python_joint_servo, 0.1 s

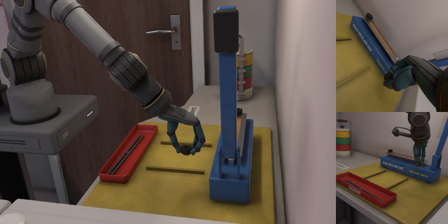R joints 34 34 10 93 38 29 -71, 558 -159 115, 0 0 -100, 97 24 0, 18, tips 13 25 104, 17 56 105, 3 54 106. Torso joints 523. Base. Camera 716 -824 491, -26 89 -39, 97 25 -7
arm.servo_j([0.595, 0.602, 0.175, 1.620, 0.670, 0.510, -1.241])
arm.gripper.move(0.018)
arm.move_thumb(0.013, 0.025, 0.104)
arm.move_index(0.017, 0.056, 0.105)
arm.move_middle(0.003, 0.054, 0.106)
torso.move(0.523)
base.move(0.000, 0.000, 0.000)

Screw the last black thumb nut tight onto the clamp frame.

arm.servo_j([0.509, 0.721, 0.148, 1.280, 0.546, 0.780, -1.177])
arm.gripper.move(0.003)
arm.move_thumb(0.014, 0.045, 0.097)
arm.move_index(0.017, 0.042, 0.101)
arm.move_middle(0.003, 0.046, 0.103)
